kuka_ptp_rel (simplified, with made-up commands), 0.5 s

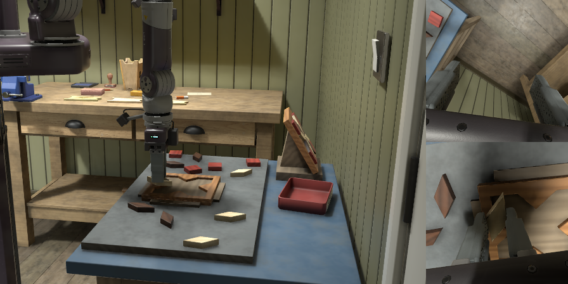R joints 45 40 49 91 15 -1 -38, 268 -400 78, 0 0 -100, 38 93 0, 26. L joints -9 19 9 115 0 38 9, 405 137 343, 0 1 -100, 0 100 1, 94. Torso joints 862. Base. Camera 14 -1547 488, 31 91 -27, 95 -32 1

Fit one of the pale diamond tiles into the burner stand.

R: PTP_REL {A1 -13.32, A2 -0.24, A3 2.94, A4 -2.51, A5 9.09, A6 -0.24, A7 8.36}
R: GRIP(20.1)
L: PTP_REL {A1 -0.11, A2 -0.08, A3 0.01, A4 0.08, A5 -0.05, A6 -0.02, A7 0.14}
